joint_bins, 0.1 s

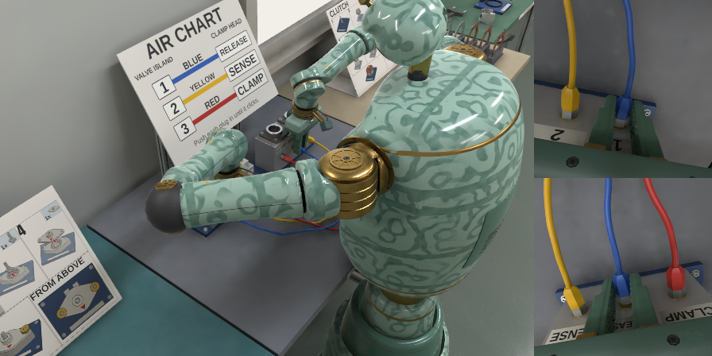R joints 92 35 -105 116 -133 90 -124, 412 -124 68, 7 0 -100, -2 100 0, 17. L joints 91 47 -103 120 99 -90 102, 411 191 68, 8 0 -100, 1 100 0, 17. Torso joints 323. Base. Camera -283 912 1043, 46 -59 -66, -79 -61 0

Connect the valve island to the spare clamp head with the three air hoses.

128 128 128 127 129 128 127 0 128 127 128 127 128 128 127 0 128 128 128 128
